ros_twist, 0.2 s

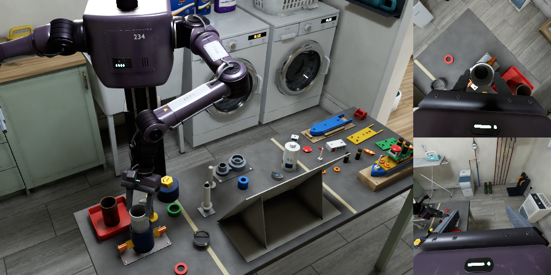R 511 -384 476, 78 35 -52, 41 -91 0, 110. L 546 0 181, 35 -16 -92, -43 -90 0, 54. Base. Camera 1372 111 1107, -78 9 -62, 11 99 1

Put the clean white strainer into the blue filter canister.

right_twist: {linear: {x: 0.000, y: 0.000, z: 0.000}, angular: {x: 0.00, y: 0.00, z: 0.00}}
right_gripper: {position: 0.110}
left_twist: {linear: {x: 0.002, y: -0.001, z: -0.134}, angular: {x: 0.00, y: 0.00, z: 0.00}}
left_gripper: {position: 0.045}
cmd_vel: {linear: {x: 0.000, y: 0.000}, angular: {z: 0.00}}
